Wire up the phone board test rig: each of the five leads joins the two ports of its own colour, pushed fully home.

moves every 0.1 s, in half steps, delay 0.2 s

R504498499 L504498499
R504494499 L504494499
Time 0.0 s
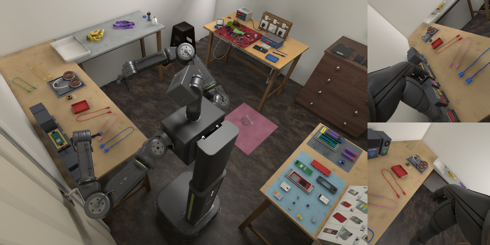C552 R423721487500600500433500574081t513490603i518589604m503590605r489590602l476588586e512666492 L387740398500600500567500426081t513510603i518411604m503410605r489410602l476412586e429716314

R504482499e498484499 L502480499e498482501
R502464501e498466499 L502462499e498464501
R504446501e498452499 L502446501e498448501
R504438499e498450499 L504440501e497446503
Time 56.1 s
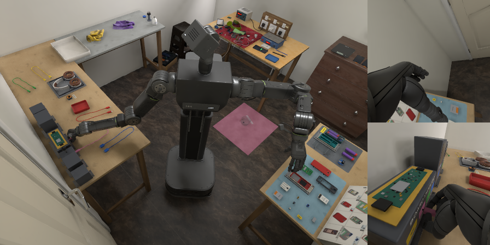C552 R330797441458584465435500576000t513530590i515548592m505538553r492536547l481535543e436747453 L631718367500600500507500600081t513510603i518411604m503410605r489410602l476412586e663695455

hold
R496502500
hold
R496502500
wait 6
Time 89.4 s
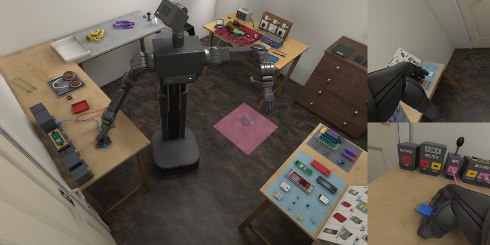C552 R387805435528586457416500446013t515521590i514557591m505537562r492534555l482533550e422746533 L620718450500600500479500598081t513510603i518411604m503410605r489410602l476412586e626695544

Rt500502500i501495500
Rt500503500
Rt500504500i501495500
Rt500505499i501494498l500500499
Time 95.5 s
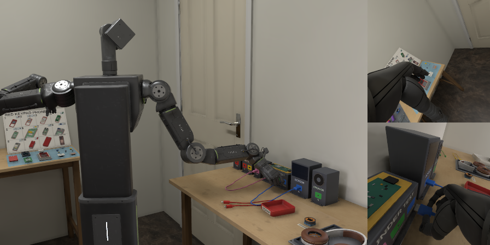C511 R611650639540589521546500411008t514525591i516552592m506539552r491537547l482535542e512605626 L323571716500600500498500400081t513510603i518411604m503410605r489410602l476412586e296547625

R505496502516506514500
R505496502t502515493i501486492m500499500r500499500
R506496505505502504500
R507496503
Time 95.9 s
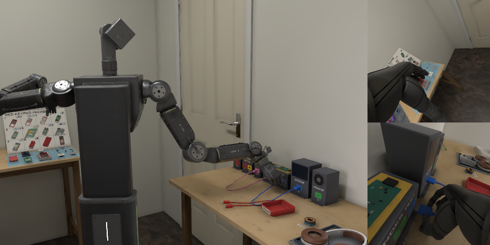C511 R612649640534590528542512410008t514525591i517552592m506538552r491537547l482535543e514604627 L323571716500600500498500400081t513510603i518411604m503410605r489410602l476412586e296547625

R507498503
Rt505516491i499484490
R505502502t506519489i499482487
R505504502t507522487i502480486
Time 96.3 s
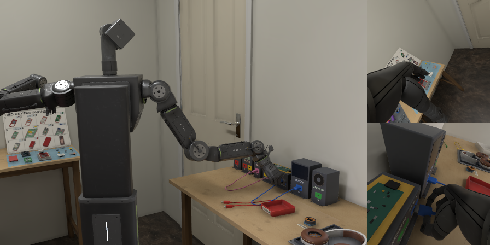C511 R613649640534590529542513410007t512525591i518552592m506538552r492536547l482535543e516603628 L323571715500600500498500400081t513510603i518411604m503410605r489410602l476412586e296547625

R504504500t505525485i504478484
R507502499t506527482i506476482
R509500495t506529479i507475479
R510498498
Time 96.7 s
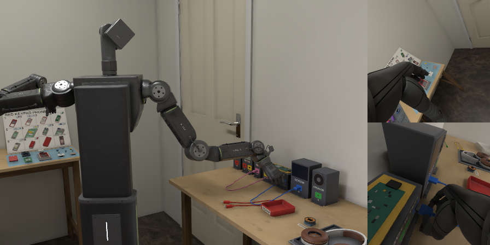C511 R613650641534590529542513410007t514525591i515551591m506538552r492536547l482535543e516603628 L323571715500600500498500400081t513510603i518411604m503410605r489410602l476412586e296547625

R510498502
R508498506i507475480
R507498508
R507498508
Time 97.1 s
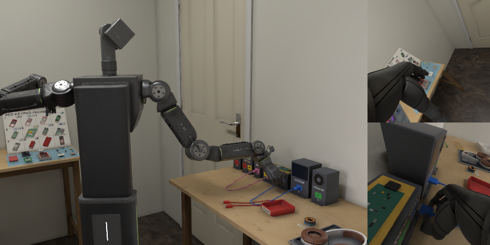C511 R614650640534590528542513410006t513526591i515552591m506538552r492536547l482535543e517603628 L323571715500600500498500400081t513510603i518411604m503410605r489410602l476412586e296547625

hold
hold
hold
R506500505
R503500503
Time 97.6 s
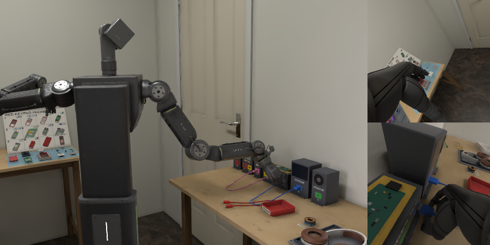C511 R614649641534590528542513410006t513527590i515552591m506538552r492536547l482535543e517603628 L323571715500600500498500400081t513510603i518411604m503410605r489410602l476412586e296547625

R500500504
R498500504
R498502504
hold
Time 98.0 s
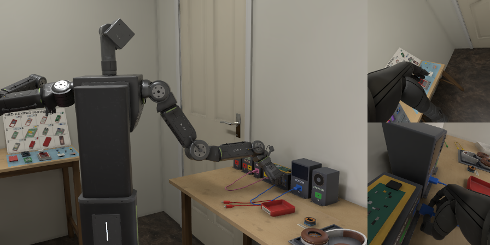C511 R613650641534590529542513410006t514526591i515552591m506538552r492536547l482535543e516603628 L323571715500600500498500400081t513510603i518411604m503410605r489410602l476412586e296547625

R499502502
R499500502t505525482i506476482
Rt505528479i507474479
hold
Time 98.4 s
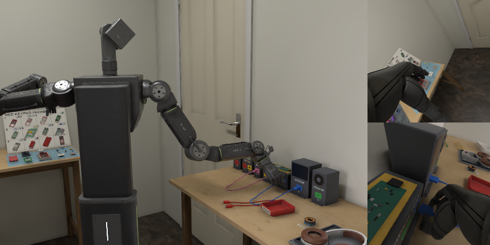C511 R613650642534590529542513410006t516526591i515552591m506538552r492536547l482535543e516603629 L323571715500600500498500400081t513510603i518411604m503410605r489410602l476412586e296547625

Ri507474480
R502498501
hold
hold
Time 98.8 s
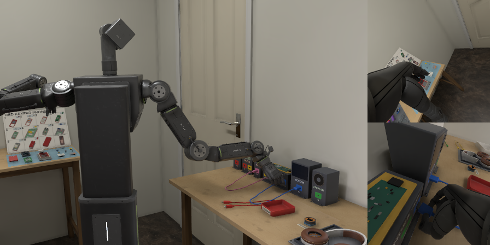C511 R613650642534590528542513410006t516526591i515552592m506538552r492536547l482535543e516603629 L323571716500600500498500400081t513510603i518411604m503410605r489410602l476412586e296547625

R503498499
R505500498
R508498497
R510498498
R509498500
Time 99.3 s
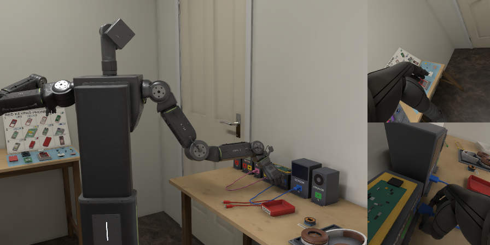C511 R613650641534590528542513410006t515526591i515552591m506538552r492536547l482535543e516603629 L323571716500600500498500400081t513510603i518411604m503410605r489410602l476412586e296547625

R511498500
R512498503
R513498506
R513498506
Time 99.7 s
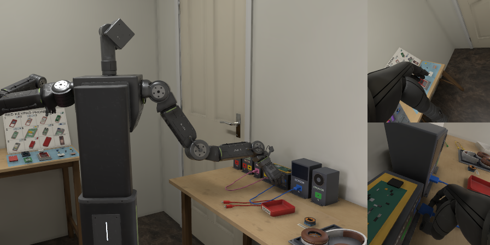C511 R614650641534590528542513410006t514526591i515552592m506538552r492536547l482535543e517603629 L323571715500600500498500400081t513510603i518411604m503410605r489410602l476412586e296547625

hold
hold
hold
R513496506
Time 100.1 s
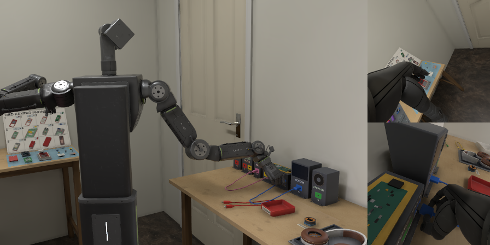C511 R614650641534590529541513410006t513527590i515552592m506538552r492536547l482535543e517603629 L323571715500600500498500400081t513510603i518411604m503410605r489410602l476412586e296547625

R516494509
R518492508
R520494509t506527480i507473478
R521496512
R518498513
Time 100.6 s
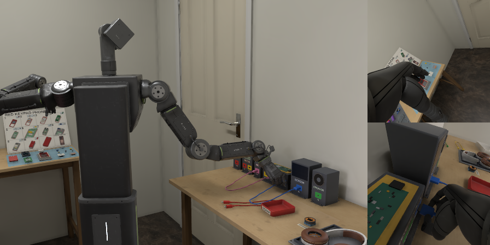C511 R615649642534590529541513410005t511527590i515553592m506538552r492536547l482535543e518602630 L322571715500600500498500400081t513510603i518411604m503410605r489410602l476412586e296547625

R517498512
R516498509
hold
hold
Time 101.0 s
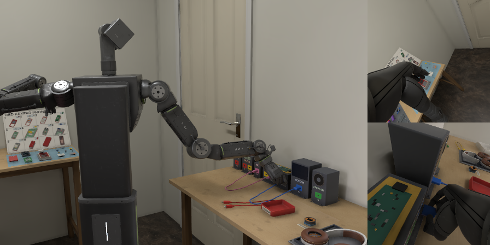C511 R615649642533590529541513410005t508528589i515554592m506538552r492536547l482535543e519602630 L323571715500600500498500400081t513510603i518411604m503410605r489410602l476412586e296547625

R507500503t505514493i503483491
R502500501t501500500i500499500
R498500499t500499500i499501500
R496500500t500498500i498501500
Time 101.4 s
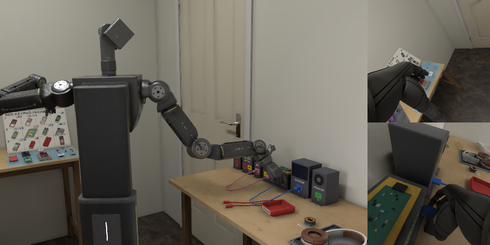C511 R616649642534590529541513410005t508528589i516554592m506538552r492536547l482535543e518602630 L323571715500600500498500400081t513510603i518411604m503410605r489410602l476412586e296547625

Rt500498500i499501500
Rt500497500i500502499
Rt503494501i500504499m500499504r500499503l500499503
Rt504495501i500503499m500499505
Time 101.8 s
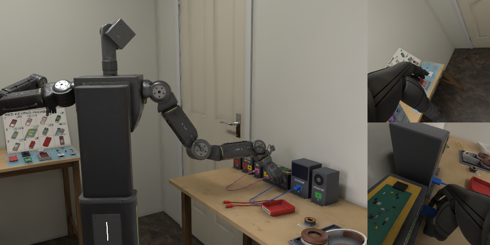C511 R615649642534590529542513410010t508524589i514557592m506538552r492536547l482535543e517602630 L323571716500600500498500400081t513510603i518411604m503410605r489410602l476412586e296547625

R495500496497498497500t505497501i500500499m500500505r500498504l501498505
R490500493494494493500i500499500m500500505r500499504l500500503
R484500491491492491500t502500500m500500505r500499504l500500502
R485500489489492491500r500500503l500500501
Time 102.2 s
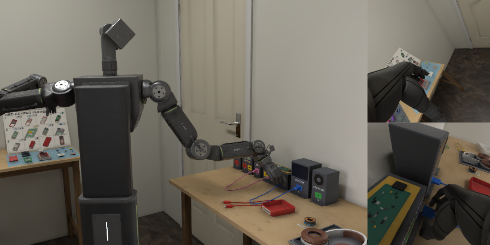C511 R614649642535590527543511410015t513520590i514559591m506537558r492534552l482533547e516603629 L323571716500600500498500400081t513510603i518411604m503410605r489410602l476412586e296547625

R483502488489494491500l500500501
R487500490489494491500r500500501l500500501
R490500493r500500501
Rl501500501
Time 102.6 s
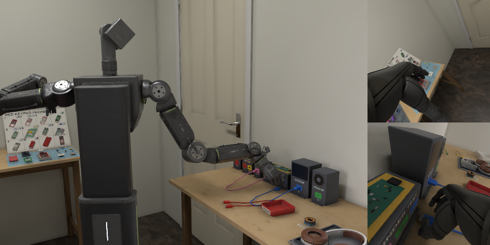C511 R612649640540589522548501412015t514520590i514558592m506537562r492534555l481533549e512605626 L323571715500600500498500400081t513510603i518411604m503410605r489410602l476412586e296547625

Rl501499501
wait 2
Rt501505500i501495500
R501500498
Ri501495500
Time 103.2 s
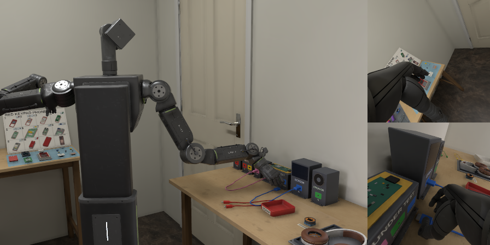C511 R611649639540589522548500412011t514523590i515556592m506537562r492534555l482533550e511606625 L323571716500600500498500400081t513510603i518411604m503410605r489410602l476412586e296547625

Ri500495500
Rt500501500i500495500
Rt500502500i500495500
Rt500503500i501495500
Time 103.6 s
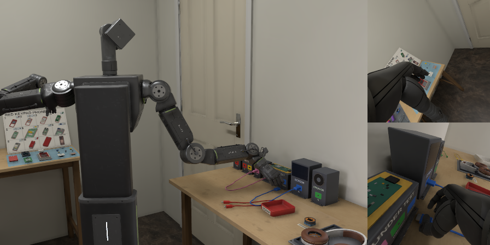C511 R611649639540589522548500412005t515526590i515550592m506537562r492534555l482533550e511606625 L323571715500600500498500400081t513510603i518411604m503410605r489410602l476412586e296547625

Rt500503500i501495500
Rt500503500i501495499
Rt500504500
Rt500504500i500498500
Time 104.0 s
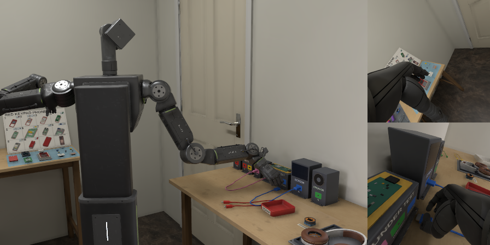C511 R611649639540589522548500412000t515529590i516544592m506537562r492534555l482533550e511606625 L323571716500600500498500400081t513510603i518411604m503410605r489410602l476412586e296547625

Rt500504500
Rt500504500
Rt500505500
Rt500502498i500497498
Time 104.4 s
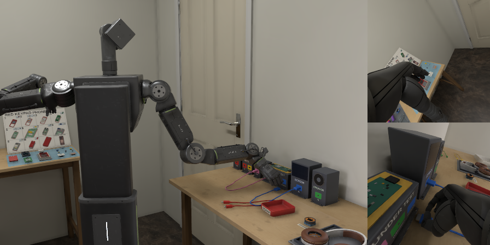C511 R611649639540589522548500412000t514533591i516543592m506537562r492534555l482533550e511606625 L323571716500600500498500400081t513510603i518411604m503410605r489410602l476412586e296547625

Rt501502498i501496498m500500498r500500498l500501499
Ri501496498m500500497l500500498
Rr500500497l500500498
Rm500500498l500500498
Rt500503499m500500498r500501498
R502500501l500501499
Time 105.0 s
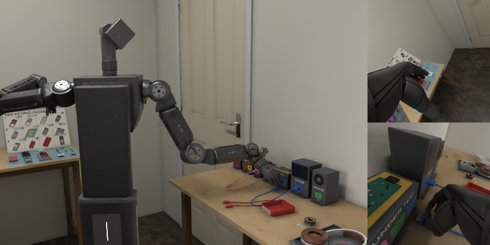C511 R611649639540589522548500412000t515533590i516542592m506537559r492534552l482533547e511606625 L323571716500600500498500400081t513510603i518411604m503410605r489410602l476412586e296547625

R505500504
R506500505t500502499i500498499r500500499
R508500506
R508500506
R508498506
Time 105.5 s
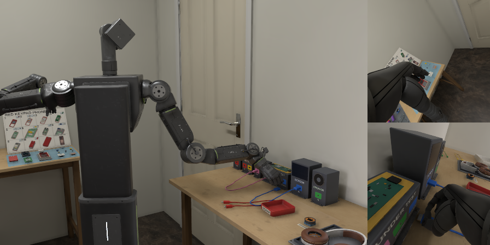C511 R612650640540589522548500412000t514533591i516542592m506537557r492534551l482534546e512605626 L323571716500600500498500400081t513510603i518411604m503410605r489410602l476412586e296547625

R508498506
R508500506
R506500505
hold
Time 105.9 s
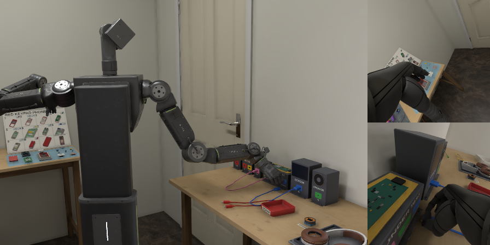C511 R614649641540589522548500412000t514533591i516542592m506537557r492534551l482534546e513605627 L323571716500600500498500400081t513510603i518411604m503410605r489410602l476412586e296547625

Ri501499498
hold
hold
Ri500498499
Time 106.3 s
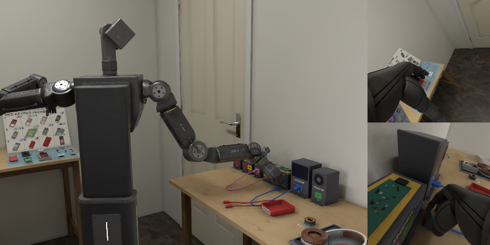C511 R614649642540589522548500412000t514533591i517543591m506537557r492534551l482534546e514604628 L323571716500600500498500400081t513510603i518411604m503410605r489410602l476412586e296547625

R497500497t500500499i500500499
R494500495501498498500t500493501i499508501m500500502r500500502l500500501
R488500492502496496500t499485501i498517501m500500504r500499504
R487500490502496495500t499484501i497518501m500500505l500500501
R485500489502498495500r500500502l500500501
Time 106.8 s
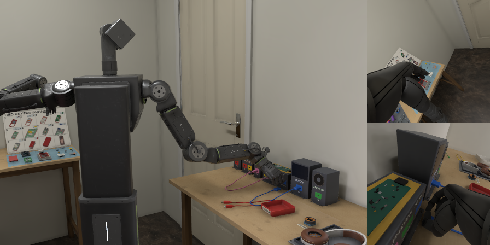C511 R613649642540589523549500413004t514527591i516551592m506537559r492534553l482534547e512605627 L323571716500600500498500400081t513510603i518411604m503410605r489410602l476412586e296547625

R485500489502498495500t500495499r500500501l501499503
R486502492504498495500t500499499e480506480
R486500492504496495500l500500501
R488502492i500499500
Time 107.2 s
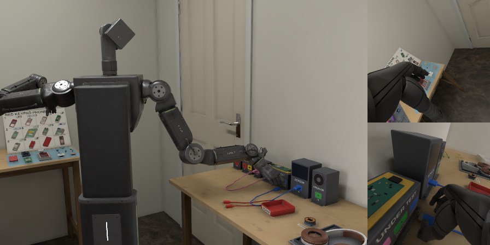C511 R611649640543587525550500414021t513516591i514563592m506537563r492534555l482533549e509607624 L323571715500600500498500400081t513510603i518411604m503410605r489410602l476412586e296547625

R494504495501498498500
R499510497501500498500l500499500
R501516498
R500518500
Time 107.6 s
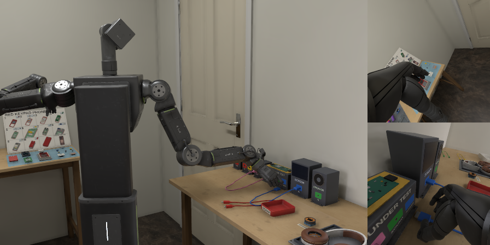C511 R609650639544586527552500414020t513517590i514562592m506537563r492533555l482533550e507607622 L323571715500600500498500400081t513510603i518411604m503410605r489410602l476412586e296547625

R498520499
R500520500
R500520500
R501518498
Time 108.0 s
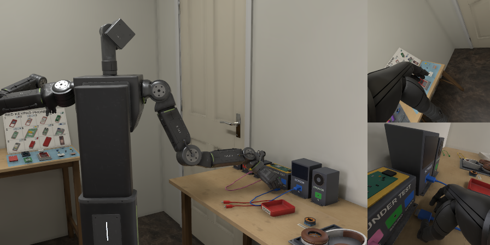C511 R609654639544586527551500414020t513517590i514562592m506537563r492533555l482532550e507607623 L323571715500600500498500400081t513510603i518411604m503410605r489410602l476412586e296547625

R501516498
R501510498
R500506500
hold
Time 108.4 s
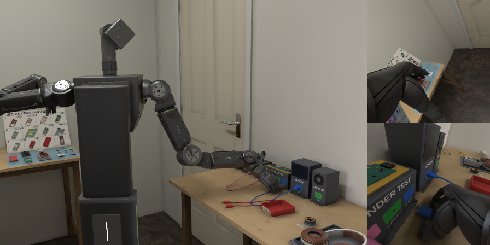C511 R609657639544586527551500414020t513517590i514562592m506537563r492533555l482532550e507607624 L323571715500600500498500400081t513510603i518411604m503410605r489410602l476412586e296547625

hold
Rt501503500i500497500
Rt501505500i500495500
hold
Ri500495500
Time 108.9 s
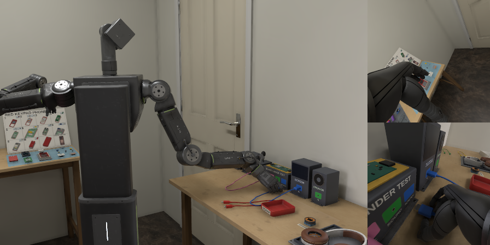C511 R609657639544586527551500414017t514519590i514559591m506537563r492533555l482532550e507607624 L323571715500600500498500400081t513510603i518411604m503410605r489410602l476412586e296547625

Rt500502500i501495500
Rt500502500i501495500
Rt500503500i501495500
Rt500503500i500499500
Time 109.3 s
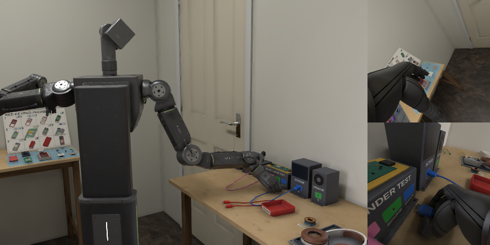C511 R609657639544586527551500414011t515522590i515554591m506537563r492533555l482532550e507607624 L323571715500600500498500400081t513510603i518411604m503410605r489410602l476412586e296547625

R501502498t501511496i502489495m500500498r500500499
Rt502521489i504480487m500500497r500500498l501501498
Rr500500497
Rt502520489m500500497l501500498
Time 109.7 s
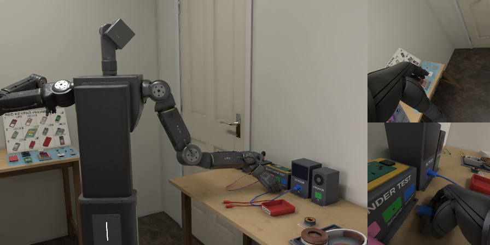C511 R609657639544586527551500414007t515524590i516551591m506537561r492533554l482533549e507607624 L323571716500600500498500400081t513510603i518411604m503410605r489410602l476412586e296547625

Rt501517492i503483490r500500498l500500498
Rt502520489i504481487m500500497r500500498l500500498
Rt503523487i505478485r500500498l500500498
Rt503525484i505476482m500500497r500500498l500500498
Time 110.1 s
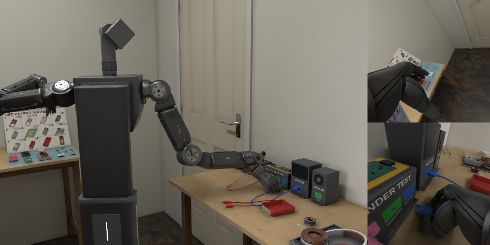C511 R609657639544586527551500414007t515525590i515552592m506537558r492533551l482533546e507607624 L323571716500600500498500400081t513510603i518411604m503410605r489410602l476412586e296547625

Rt503527481i506475479r500500498
Rt504528480i507474478m500500498r500501498l500501498
R501500498m500500498
R501492498m500501498
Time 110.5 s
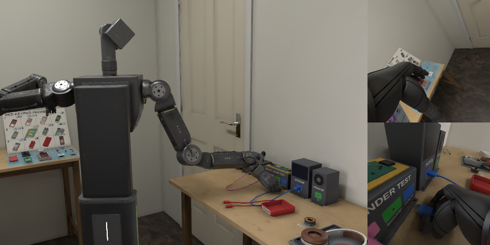C511 R609657639544586527551500414006t515526590i515552592m506537555r492534549l482533544e507607624 L323571716500600500498500400081t513510603i518411604m503410605r489410602l476412586e296547625

R501482498
R504470500501502507500t502523484i506475481m500501499r499501499l500501499
R508464501503506512500t501519488i505478485m500501498r499501498
R512466503504508520500t500514492i504482489l500501499
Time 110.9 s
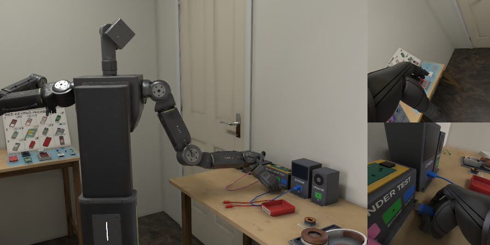C511 R609655639544586527551500414006t516527590i515552592m506538553r492534548l482534543e507607623 L323571715500600500498500400081t513510603i518411604m503410605r489410602l476412586e296547625

R513476506504510520500t500512494i503484491r500501499
R509488504502508514500m500500501
R505494502501504507500
hold
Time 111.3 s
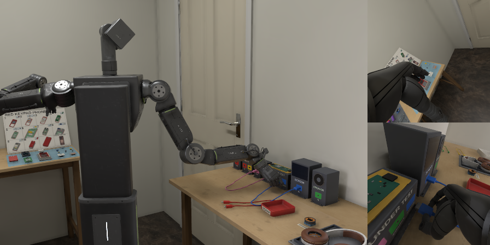C511 R611650640536590527546508412007t515525591i516552592m506539551r492536546l482535542e512605626 L323571716500600500498500400081t513510603i518411604m503410605r489410602l476412586e296547625

hold
hold
hold
hold
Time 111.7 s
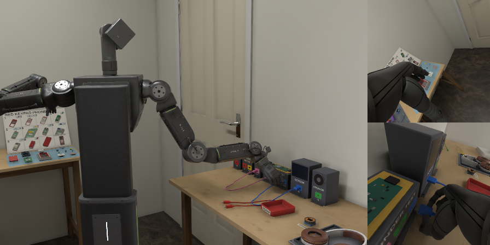C511 R611650640535590527546509411008t514525591i517552592m506539552r492536546l482535542e513605626 L323571715500600500498500400081t513510603i518411604m503410605r489410602l476412586e296547625

R503500497500502500500
R507500499500504500500
R509500500500506500500
R508500501500508500500
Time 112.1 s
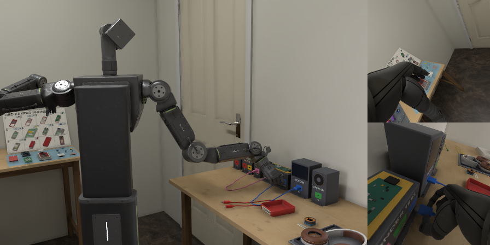C511 R612650640535590526544508411008t514525591i517551592m506539552r492536546l482535542e514604627 L323571715500600500498500400081t513510603i518411604m503410605r489410602l476412586e296547625

R508500501
R507500503
hold
R504500502
